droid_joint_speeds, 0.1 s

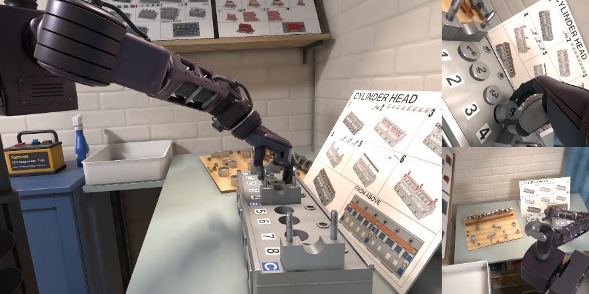R joints 109 116 -129 117 32 -59 53, 282 -530 102, -13 -20 -97, 82 -57 1, 28, tips 13 18 104, 20 59 105, 5 59 105, -9 36 47, -18 35 42. Torso joints 719. Base. Camera -203 -811 294, 74 64 -21, 65 -76 -5

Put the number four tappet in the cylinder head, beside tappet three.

[0.01, -0.03, -0.11, -0.05, -0.07, 0.07, 0.08, 0.83, 0.000, 0.000, 0.000, 0.000, 0.000, 0.000, 0.000, 0.000, 0.000, 0.000, 0.000, 0.000, 0.000, 0.000, 0.000, 0.000, 0.000, 0.000, 0.00]
